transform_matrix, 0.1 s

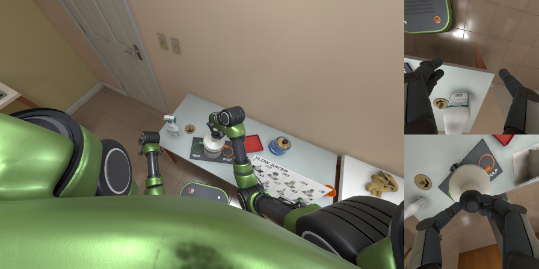R 442 17 289, -3 -4 -100, -51 -86 5, 33, tips 0 -26 145, 12 24 146, -12 25 147. L 319 398 125, 0 0 -100, 15 99 0, 103, tips 0 60 146, 12 -60 147, -12 -60 147. Base. Camera 93 15 964, 43 10 -90, 22 -97 0
right matrix: 0.860 -0.510 -0.029 0.442 -0.511 -0.859 -0.039 0.017 -0.005 0.049 -0.999 0.289; gripper: 0.033; thumb: 0.000 -0.026 0.145; index: 0.012 0.024 0.146; middle: -0.012 0.025 0.147
left matrix: -0.988 0.153 0.002 0.319 0.153 0.988 -0.002 0.398 -0.002 -0.002 -1.000 0.125; gripper: 0.103; thumb: 0.000 0.060 0.146; index: 0.012 -0.060 0.147; middle: -0.012 -0.060 0.147
base: 0.000 0.000 0.000

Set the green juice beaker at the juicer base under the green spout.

right matrix: 0.860 -0.510 -0.030 0.442 -0.511 -0.859 -0.039 0.017 -0.005 0.049 -0.999 0.290; gripper: 0.036; thumb: 0.000 -0.027 0.145; index: 0.012 0.025 0.146; middle: -0.012 0.026 0.147
left gripper: 0.104; thumb: 0.000 0.061 0.145
